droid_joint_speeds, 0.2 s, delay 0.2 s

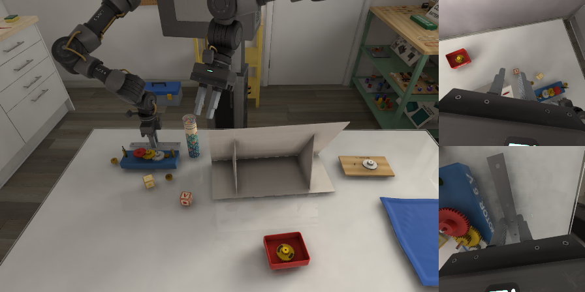R joints 62 27 -109 108 -66 -33 65, 353 -184 28, 0 0 -100, -97 -23 0, 24. L joints 104 25 -106 125 -70 -31 -8, 541 124 344, 56 -16 -81, -28 -96 0, 29. Torso joints 826. Base. Camera 1126 356 758, -72 -24 -65, -27 96 -5

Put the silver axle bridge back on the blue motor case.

[0.57, -0.14, -0.07, -0.07, -0.03, 0.57, 0.11, 0.84, 0.02, 0.00, 0.00, 0.01, -0.01, 0.01, 0.02, 0.73, -0.005, 0.000, 0.000, 0.00]
